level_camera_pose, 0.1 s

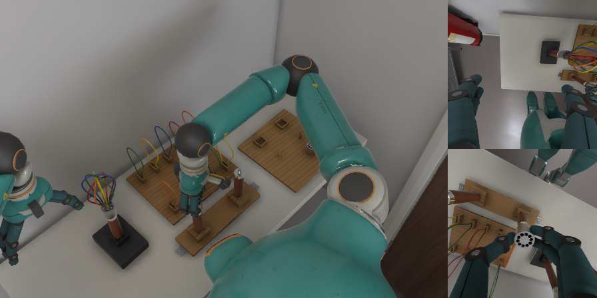R -66 979 586, -2 100 0, -31 -1 -95, 21, tips 0 -18 145, 12 20 146, -12 20 146. L -337 803 420, -2 100 0, 70 1 72, 126, tips 0 75 145, 12 -74 147, -12 -74 147. Base. Camera 1155, 0 80 60, 100 0 0
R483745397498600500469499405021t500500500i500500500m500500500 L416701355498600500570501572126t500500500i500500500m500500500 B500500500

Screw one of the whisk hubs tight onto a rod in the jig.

R483745396498600500460499408006t500515494i500489497m500488496
